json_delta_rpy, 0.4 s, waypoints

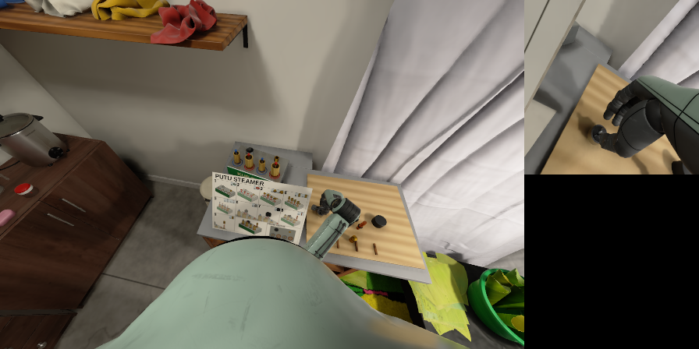R 471 -315 859, 0 0 -100, 93 -36 0, 24, tips 19 34 148, 31 78 150, 8 78 150, -13 48 79. Base. Camera 104 28 1648, 60 -6 -80, -7 -100 2

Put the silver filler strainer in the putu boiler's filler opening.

{"arm": {"position": {"x": -0.6, "y": -0.6, "z": -16.0}, "rotation": {"roll": -0.5, "pitch": -0.1, "yaw": 0.3}, "thumb": {"thumb_x": 0.0, "thumb_y": 0.1, "thumb_z": 0.0}, "index": {"index_x": 0.0, "index_y": 0.1, "index_z": 0.0}, "middle": {"middle_x": 0.0, "middle_y": -0.2, "middle_z": -0.1}, "ring": {"ring_x": 0.0, "ring_y": 0.0, "ring_z": 0.1}}}
